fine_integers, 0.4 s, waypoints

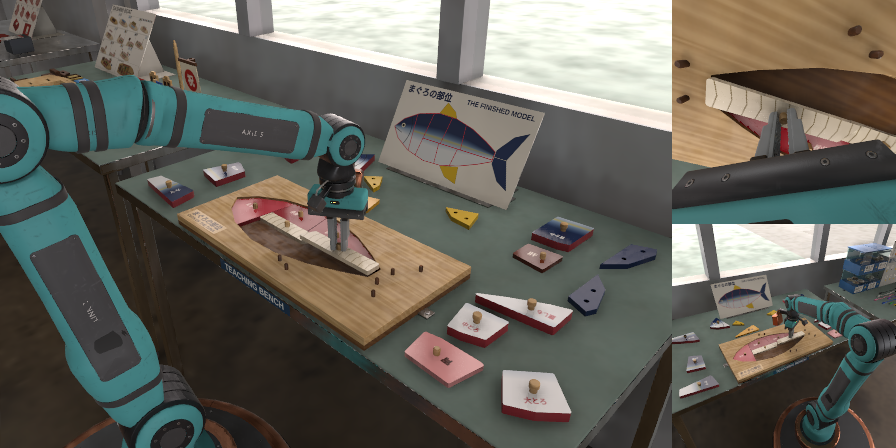R 450 -154 53, 0 0 -100, -33 94 0, 11. Base. Camera -371 -709 663, 72 49 -49, 55 -83 -3
44975,-15379,5306,5257,-30968,-69,1077,0,0,0

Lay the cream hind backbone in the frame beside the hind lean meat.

44952,-15363,4057,5260,-30969,-67,0,-55,15,0
